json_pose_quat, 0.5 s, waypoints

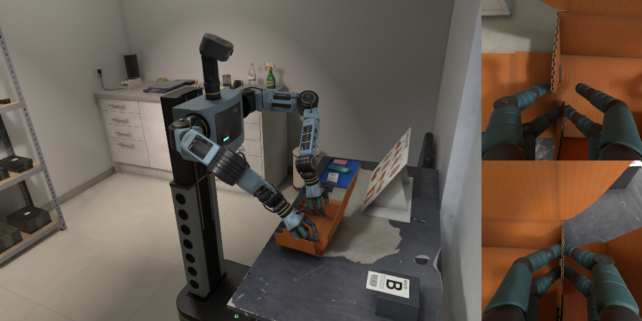R 511 -127 56, 71 3 -70, 4 -100 -1, 0, tips 19 -4 129, 19 7 130, -19 7 130, -19 -5 131. L 475 96 38, 31 1 -95, 3 -100 0, 37, tips 18 27 131, 19 -26 131, -19 -5 128, -19 9 130. Base. Camera 829 -1134 856, -47 78 -41, 87 48 -7
{"right": {"position": [0.511, -0.127, 0.056], "rotation": [0.011, -0.922, -0.018, -0.386], "gripper": 0.000, "thumb": [0.019, -0.004, 0.129], "index": [0.019, 0.007, 0.130], "middle": [-0.019, 0.007, 0.130], "ring": [-0.019, -0.005, 0.131]}, "left": {"position": [0.475, 0.096, 0.038], "rotation": [0.002, -0.987, -0.012, -0.158], "gripper": 0.037, "thumb": [0.018, 0.027, 0.131], "index": [0.019, -0.026, 0.131], "middle": [-0.019, -0.005, 0.128], "ring": [-0.019, 0.009, 0.130]}, "base": [0.000, 0.000, 0.000]}

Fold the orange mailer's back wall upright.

{"right": {"position": [0.511, -0.129, 0.053], "rotation": [0.003, -0.924, -0.019, -0.383], "thumb": [0.018, 0.022, 0.110], "index": [0.019, -0.033, 0.094], "middle": [-0.019, -0.033, 0.093], "ring": [-0.019, 0.036, 0.092]}, "left": {"position": [0.476, 0.097, 0.037], "rotation": [0.001, -0.987, -0.013, -0.159], "index": [0.019, -0.027, 0.131], "middle": [-0.019, 0.007, 0.121], "ring": [-0.019, -0.007, 0.122]}}
